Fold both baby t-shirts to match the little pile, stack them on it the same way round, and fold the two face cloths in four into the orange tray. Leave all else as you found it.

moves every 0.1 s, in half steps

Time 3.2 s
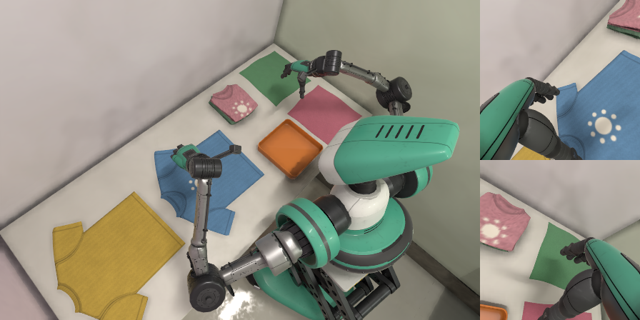C562 R567703440500600500446500584096t515488623i521606624m504606625r487607622l472604602e659689427 L479702348499600500555501416096t515512623i521394624m504394625r487393622l472396602e492708262

hold
R502494499 L502494499
R502482499e495500497 L502484499e502486499
R502468496501500502500e492492493 L502470496501500502500e503472495
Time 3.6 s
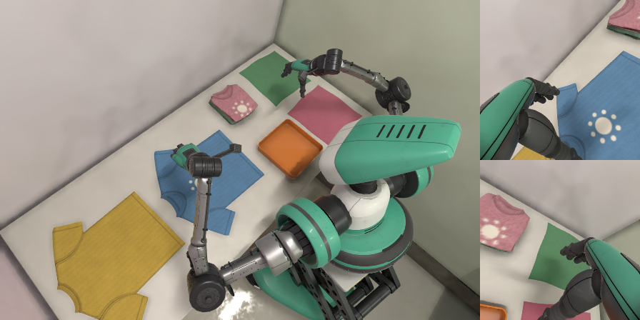C562 R567701440500600500446500584096t515488623i521606624m504606625r487607622l472604602e659690427 L479700349499600500554501416096t515512623i521394624m504394625r487393622l472396602e492707262

R502456496e493480488 L502458496e507456489
R503454495e494470487 L502454496e509444485
R502442499e492460483 L502440499e509426483
R502444499502500499500e492460483 L502442499e509424483
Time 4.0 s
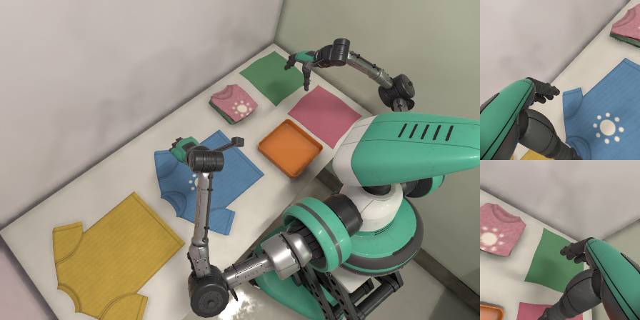C562 R568690439499600501446499584096t515488623i521606624m504606625r487607622l472604602e657683424 L479689348499600501554501416096t515512623i521394624m504394625r487393622l472396602e494694260

R500450500e496458483 L502450499e511430481
R500454500e499456483 L500454500e511432481
R500456500e500458484 L501454502503500500500e509430480
R500460500e500464484 L501460502e509436483
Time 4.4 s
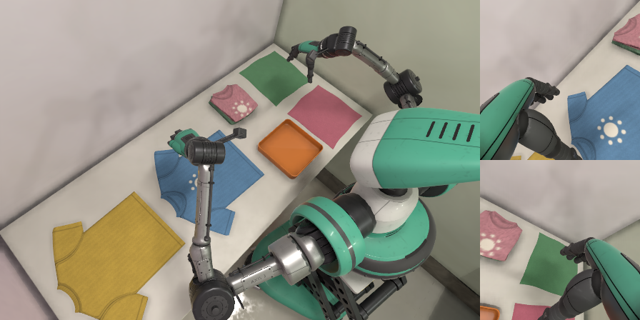C562 R568680439500600501446499584096t515488623i521606624m504606625r487607622l472604602e656674420 L479679348499600501554502416096t515512623i521394624m504394625r487393622l472396602e496679256

R501460502e499462486 L500460500500500500500e509428480
R498460501e500462484 L498460501e509428483
R500460500e500462484 L500458500e508438488
R500456500e498460484 L500454500e501464504
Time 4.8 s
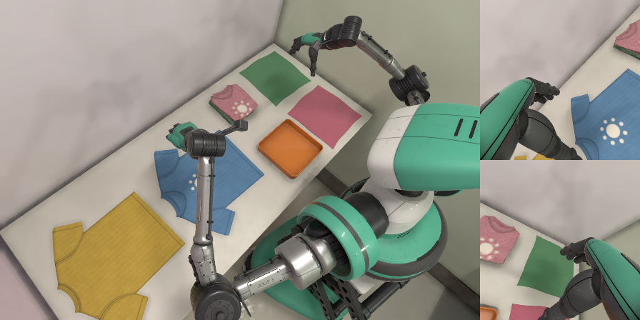C562 R567672439500600501446499584096t515488623i521606624m504606625r487607622l472604602e656667417 L479671348499600501554501416096t515512623i521394624m504394625r487393622l472396602e498665252

R500454500e498458484 L498452501e499472511
R500458500e499460486 L500458503e500470510
R498462501e499462486 L500460503e501468507
R501462502e497464487 L501460502e500472510
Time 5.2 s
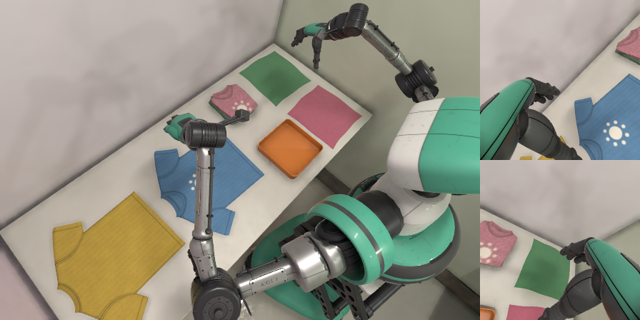C562 R567663440500600501446499584096t515488623i521606624m504606625r487607622l472604602e655658414 L479662348499600501554502416096t515512623i521394624m504394625r487393622l472396602e498659254

R501460502e494466487 L501460502e502474512
R500460500e493466485 L500460500e503470510
R498462501500500500500e493466485 L498460501e503464507
R498468501e493468485 L498466501499500498500e504462502
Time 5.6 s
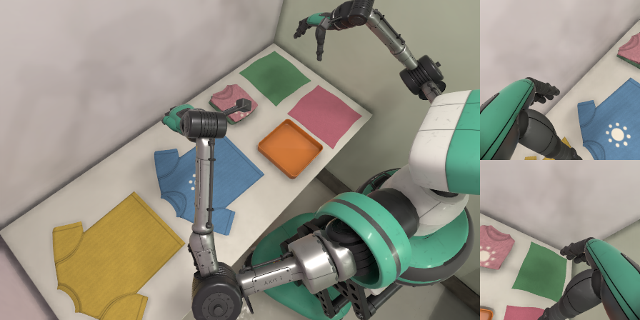C562 R567655440500600501446499584096t515488623i521606624m504606625r487607622l472604602e654651411 L479654348499600501554501416096t515512623i521394624m504394625r487393622l472396602e498653256

R500478500499500498500e493480488 L501476502e504470502
R500490500e491496492 L501488502e502486503
R500500503e492508496 L498500501498500501500
L498500501
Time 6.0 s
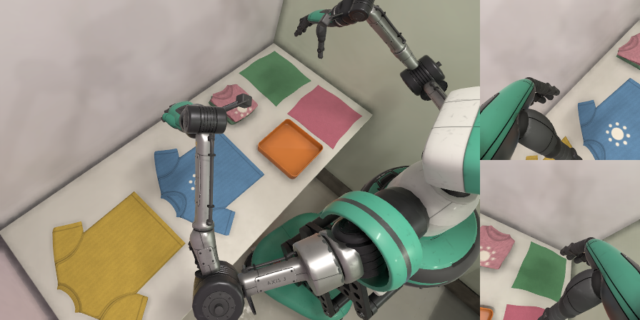C562 R567654440501600500446500584096t515488623i521606624m504606625r487607622l472604602e653649409 L479652348499600500554500416096t515512623i521394624m504394625r487393622l472396602e499649257

hold
hold
hold
B500503502
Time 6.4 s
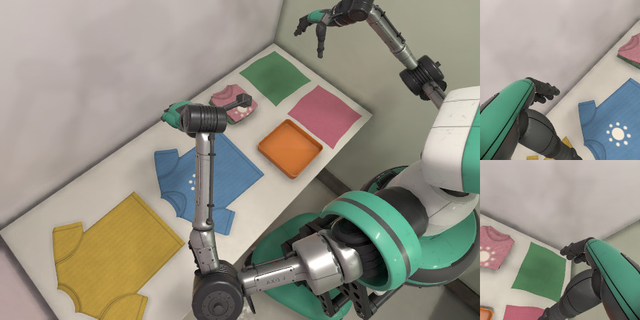C562 R567654440501600500446500584096t515488623i521606624m504606625r487607622l472604602e653650410 L479652348499600500554500416096t515512623i521394624m504394625r487393622l472396602e499650257

B499511510
B497522520
B496534530
B495542537
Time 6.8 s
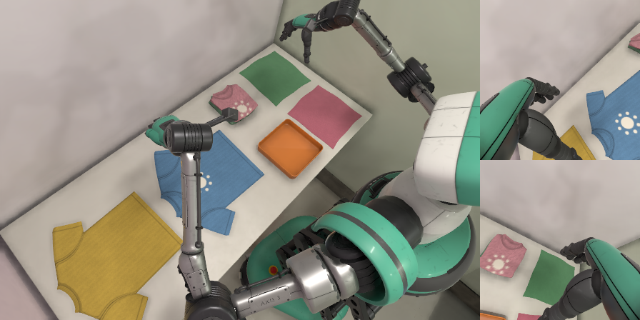C562 R551654431500600500441500580096t515488623i521606624m504606625r487607622l472604602e641650406 L469652333499600499560500420096t515512623i521394624m504394625r487393622l472396602e495650246

B494548541
B493549542
B494547541
B495540537
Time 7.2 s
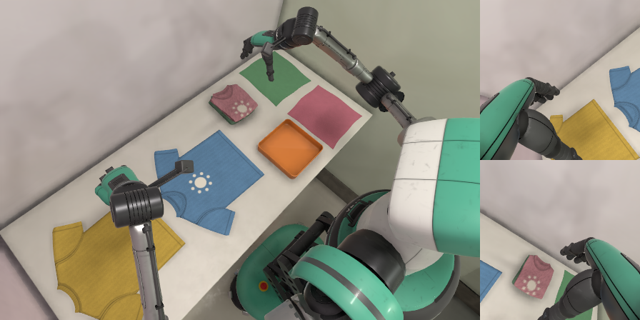C562 R520653408501600501432500573096t515488623i521606624m504606625r487607622l472604602e614650395 L450652302499600500569500427096t515512623i521394624m504394625r487393622l472396602e487650219

B496532529
B498521519
hold
hold
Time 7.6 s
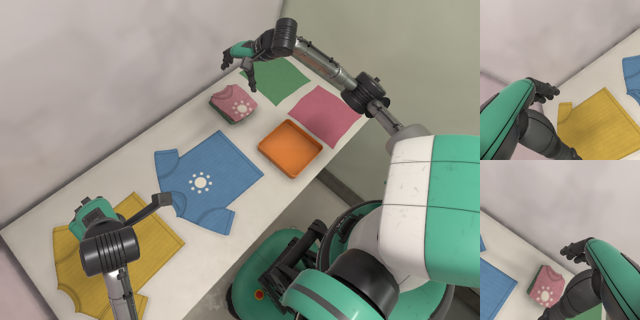C562 R510653398501600501428500570096t515488623i521606624m504606625r487607622l472604602e601650388 L444652289499600500572501430096t515512623i521394624m504394625r487393622l472396602e485649205

hold
hold
hold
hold
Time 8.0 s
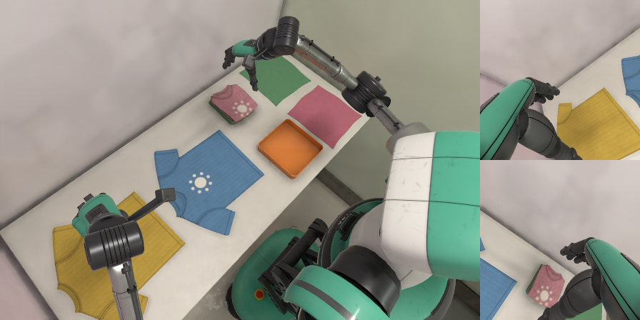C562 R510653399500600501428500570096t515488623i521606624m504606625r487607622l472604602e601650388 L445652290499600500572501430096t515512623i521394624m504394625r487393622l472396602e485650205

B503500500
B510500500
B519499499
B527499499
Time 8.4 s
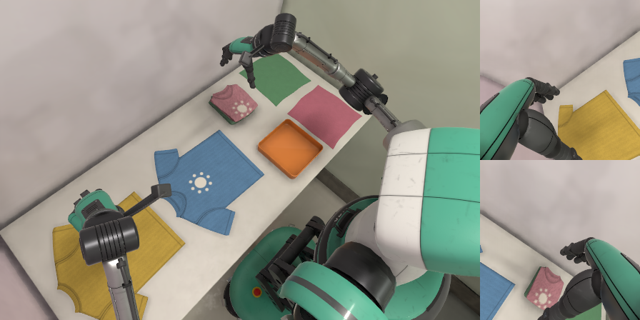C562 R508653402500600501429499570096t515488623i521606624m504606625r487607622l472604602e598650391 L442652293499600500572501430096t515512623i521394624m504394625r487393622l472396602e482649208

B531500499
B531501499
B527500499
B520500500
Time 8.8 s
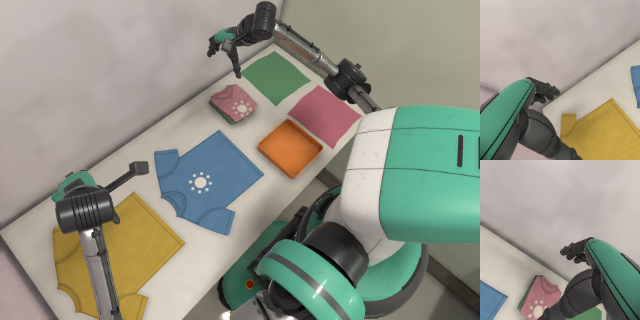C562 R498654412501600500429500570096t515488623i521606624m504606625r487607622l472604602e590650400 L432653303499600500572500430096t515512623i521394624m504394625r487393622l472396602e473650217

B510500500
hold
hold
hold
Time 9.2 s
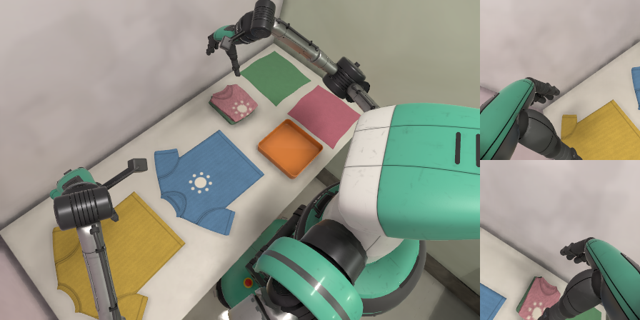C562 R498653412500600501429500570096t515488623i521606624m504606625r487607622l472604602e588650401 L432652303499600500572501430096t515512623i521394624m504394625r487393622l472396602e472650218

hold
hold
hold
hold
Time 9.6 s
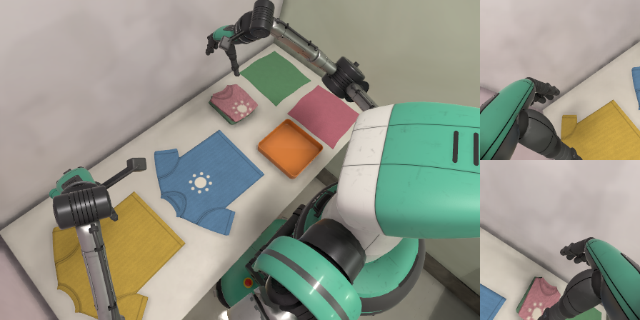C562 R498654412501600500429500570096t515488623i521606624m504606625r487607622l472604602e588650401 L432652304499600500572500430096t515512623i521394624m504394625r487393622l472396602e472650218

hold
E494504
E474518
E446537
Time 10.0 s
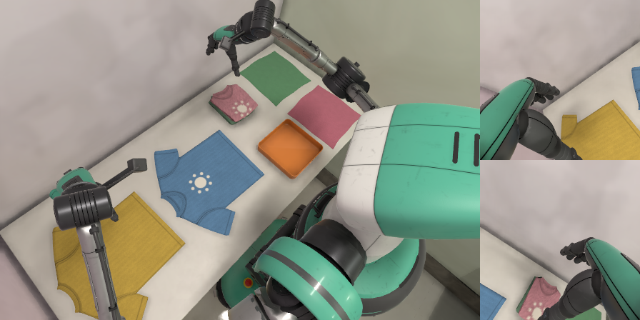C562 R498653412500600501429500570096t515488623i521606624m504606625r487607622l472604602e588650401 L432652303499600500572501430096t515512623i521394624m504394625r487393622l472396602e472650218

E425552
E424552
E446537
hold
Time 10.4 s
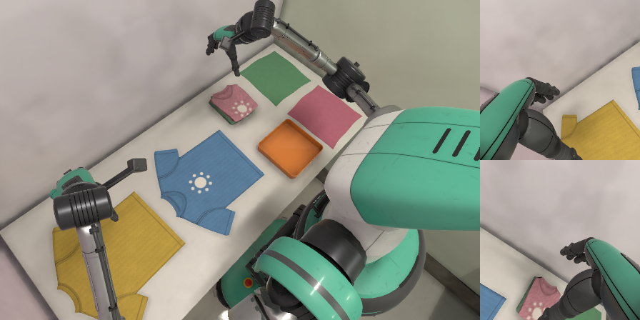C562 R498653412500600501429500570096t515488623i521606624m504606625r487607622l472604602e588650401 L432652303499600500572501430096t515512623i521394624m504394625r487393622l472396602e472650218

hold
hold
hold
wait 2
R500504500t500502501i500498501m500497500r500497500l500498501 L503504514t500498501i500502501m500503500r500503500l500502501
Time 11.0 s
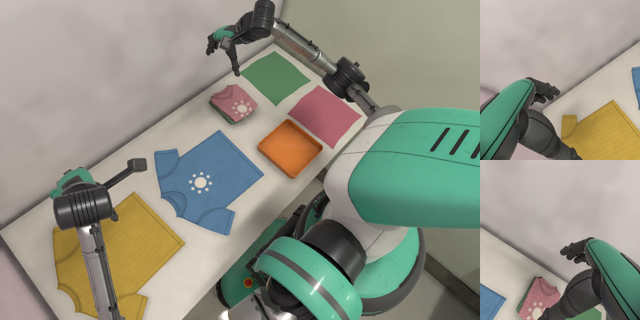C562 R498653412500600501429500570096t515488623i521606624m504606625r487607622l472604602e588650401 L432652303499600500572501430096t515512623i521394624m504394625r487393622l472396602e472650218

R500510500t500508501i500492501m500492500r500492500l500494503 L506512531500502500500t500492501i500508501m500508500r500508500l500506503
R500518500500498500500t500511501i500489501m500488500r500488500l500492504 L509520551t500489501i500511501m500512500r500512500l500508504
R499524499t500512500i500487500m500488500r500488500 L512524562500502500500t500488500i500513500m500512500r500512500
R500530497500496500500t500512500i500489500m500488500r500488500l500496502 L514530572500504500500t500488500i500511500m500512500r500512500l500504502
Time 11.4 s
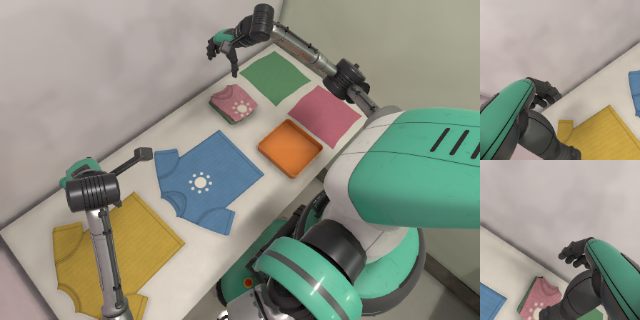C562 R498657412500600501428500569081t515499624i521594625m504595625r488595622l472597606e589651401 L433656312499600500571500429080t515501624i521406625m504405625r488405622l472403606e469654227

R500534497t500513500i500488500m500488500r500488500l501493503 L514534575t500487500i500512500m500512500r500512500l501507503
R500538497500496500500t500514500i500488500m500488500r500488500l501488503 L514538575500504500500t500486500i500512500m500512500r500512500l501512503
R500538497t500513500i500488500m500488500r500488500l500484502 L515540573t500487500i500512500m500512500r500512500l500516502
R500542497500496500500t500503500i500499500m500499500r500495500l500490500 L515544570501504501500t500497500i500501500m500501500r500506500l500510500
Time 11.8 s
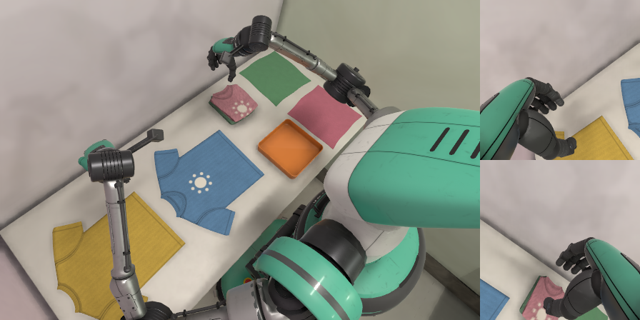C562 R498664411500600501426500568050t515515624i521579625m504580625r488580622l473584610e591655401 L435663327500600499569500428050t515485624i521421625m504420625r488420622l473416610e466660239

R500544497t501512498i500495499m500497499r500495500l500493500 L514546569501504501500t500488498i500505499m500503499r500505500l500507500
R499546496500496500500t500501500i500497500m500496500r500497500l500499500 L514546566t500499500i500503500m500504500r500503500l500501500
R499546496t500502500m500495500l500497500 L514546563500504500500t500498500m500505500l500503500
R500548497499496501500i500501500m500499500 L514550561t500501500i500500501m500499500
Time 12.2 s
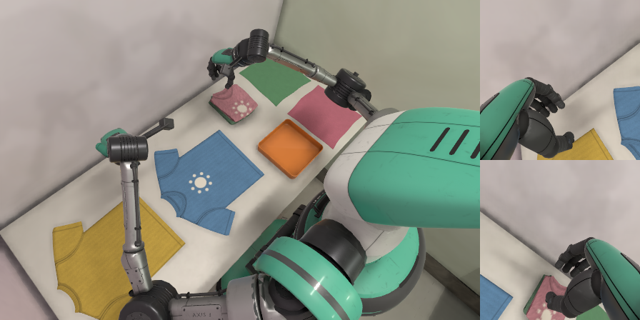C562 R497673411500600501425500566041t515520624i521575625m504576625r488575622l473578609e594660401 L438673341500600499567500426040t515480624i521425625m504424625r488425622l473422609e466664249

R501550496t500511498i500495499m500499499 L514552558501504501500t501488498i500506499m500501499
R501550496500498500500t499500500i500499500m500499500 L514552555503504500500t500500501i500501500m500502500
R500552494500496500500t500504500i500497500m500498500 L512552554t500497500i500504499m500503500
R500554497t500494502i500502501m500499501 L512554551500504500500t499506501i500498500
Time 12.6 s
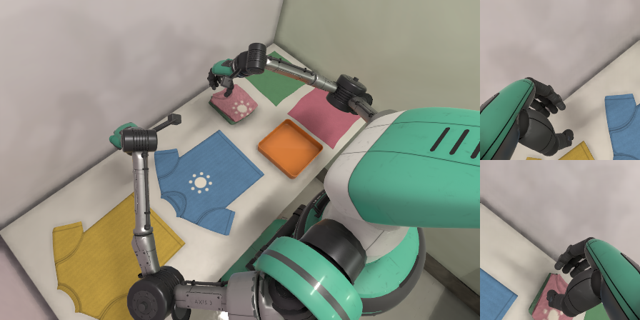C562 R497684410500600500423500564036t515523624i521573625m504575625r488575622l473576609e597665400 L440684353500600500565500424035t515477624i521428625m504426625r488425622l473424609e468669257

R500556497500496500500t500497500e515516495 L514556549i500498500
R500556497t500497500e514514497 L514558546501504501500
R501558496500498500500 L512558542
R501560496500498500500 L512562539
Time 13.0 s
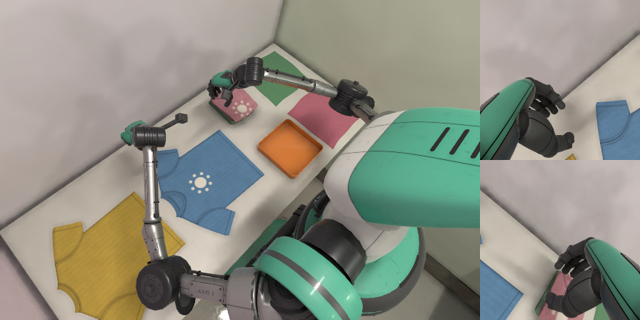C562 R497696409500600500422500562039t515520624i521574626m504574626r488575622l473576609e600669399 L442696363500600500563500423039t515480624i521426625m504426625r488425622l473424609e471673264

R500562494 L512562539500502500500t500501500
R499566496500498500500 L511566538
R501570496 L511570535501502501500
R501574496500498500500 L510574532503502500500e516516518
